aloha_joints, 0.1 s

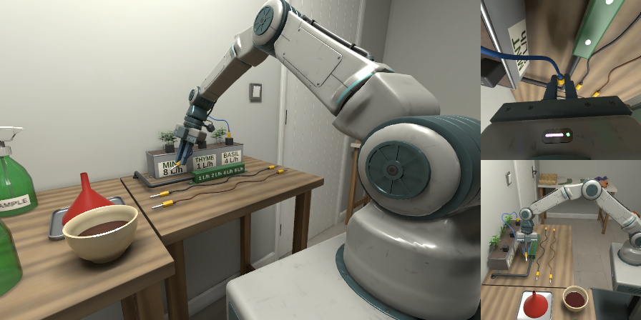R joints 4 48 18 73 11 58 63, 681 151 933, 0 38 -93, -87 -45 -19, 13. Torso joints 498. Base. Camera -54 315 1117, 85 -46 -24, -48 -88 0
[0.068, 0.836, 0.307, 1.278, 0.187, 1.004, 1.098, 0.12, 0.498, 0.000, 0.000, 0.000]

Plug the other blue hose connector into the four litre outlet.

[0.073, 0.719, 0.301, 1.427, 0.044, 0.872, 0.989, 0.01, 0.498, 0.000, 0.000, 0.000]
